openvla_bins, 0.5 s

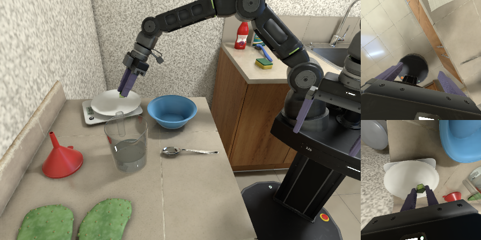R -225 -113 873, -48 84 28, 53 52 -67, 28. L 339 42 524, -4 80 60, -78 -40 48, 110. Camera 537, 4 -80 -60

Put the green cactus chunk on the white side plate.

105 151 155 127 141 138 61 128 128 128 128 128 128 255
